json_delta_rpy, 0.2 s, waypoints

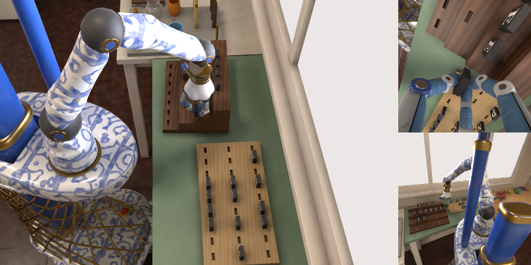R 359 280 147, -3 -1 -100, 93 35 -4, 7, tips 0 -16 146, 7 7 143, -6 6 144. Base. Camera 638 -535 1218, -19 55 -81, 94 33 1

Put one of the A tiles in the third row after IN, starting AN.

{"arm": {"position": {"x": -60.3, "y": 83.8, "z": 10.6}, "rotation": {"roll": 1.0, "pitch": -1.7, "yaw": 1.2}, "grip": 0.00, "thumb": {"thumb_x": 0.0, "thumb_y": 13.7, "thumb_z": -6.1}, "index": {"index_x": -7.8, "index_y": -7.0, "index_z": -5.8}, "middle": {"middle_x": 7.8, "middle_y": -8.0, "middle_z": -6.0}}, "base": {"forward": 0.2, "left": -0.2, "turn_left": 0.0}}
